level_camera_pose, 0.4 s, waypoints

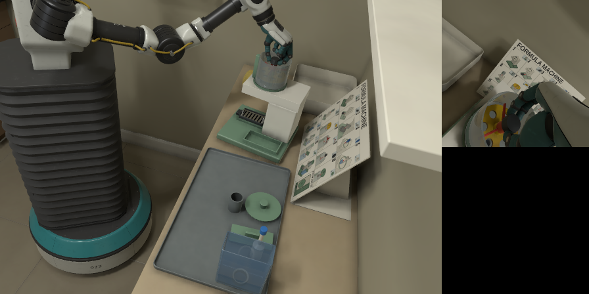R 247 570 1092, 0 100 0, 96 0 -26, 22, tips 15 27 124, 24 64 126, 6 64 125, -10 43 56, -22 41 51. Base. Camera 1633, 7 67 74, 99 -11 0
R562643523500600500596500474022t500500500i500500500m500500500r500500500l500500500 B500500500

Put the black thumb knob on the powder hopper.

R562643523500600500570500429008t501503499i500497499m500499500l501500501 B501500500
